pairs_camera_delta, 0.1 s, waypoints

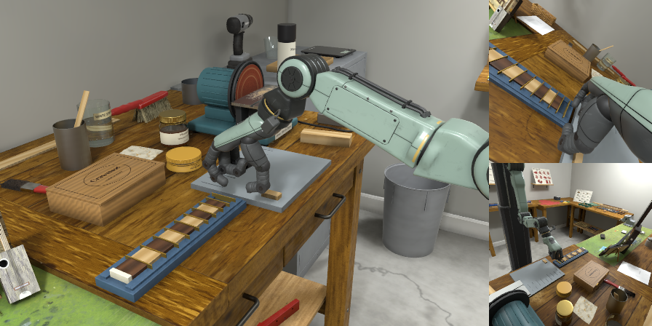R -13 51 906, 2 92 39, -86 -18 48, 25, tips 22 26 128, 22 87 130, 8 52 89, -13 48 80. Base. Camera 463, -2 -91 -41

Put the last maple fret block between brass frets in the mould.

position x=+39 y=-7 z=+15 rotation rx=-0.6 ry=+0.0 rz=+0.0 grip=+1 thumb thumb_x=+0 thumb_y=+0 thumb_z=+0 index index_x=-1 index_y=+0 index_z=+1 middle middle_x=+0 middle_y=+0 middle_z=+0 ring ring_x=+0 ring_y=+0 ring_z=+0 | base forward=+0 left=+0 turn_left=+0.0
